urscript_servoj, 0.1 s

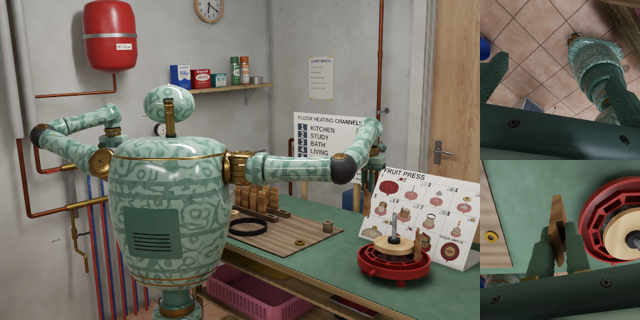R joints 91 102 -71 89 -139 133 -39, 279 -646 242, 0 0 -100, -40 -91 0, 13. L joints 156 73 -132 117 153 -122 81, 361 376 295, 0 0 -100, 0 -100 0, 110. Torso joints 383. Base. Camera -1390 -565 714, 95 22 -21, 22 -98 -3
servoj([1.5968, 1.7794, -1.2445, 1.5447, -2.4230, 2.3224, -0.6730]) # right
rq_move(225) # right
servoj([2.7179, 1.2719, -2.3056, 2.0350, 2.6762, -2.1262, 1.4147]) # left
rq_move(0) # left
set_torso([0.383])
set_base([0.000, 0.000, 0.0000])

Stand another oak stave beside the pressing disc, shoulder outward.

servoj([1.5179, 1.8312, -1.1699, 1.4542, -2.4242, 2.3240, -0.9770]) # right
rq_move(255) # right
set_base([0.000, 0.000, 0.0002])
